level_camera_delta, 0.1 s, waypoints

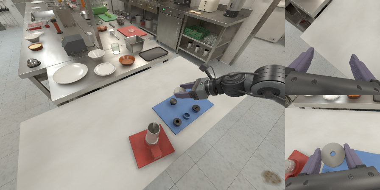R 188 395 362, -64 64 43, 56 0 83, 58. L -513 298 43, 10 84 53, 89 16 -43, 94. Base. Camera 616, 0 76 65, 100 0 0

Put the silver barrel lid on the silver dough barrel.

R410420380500447500490 B500500500
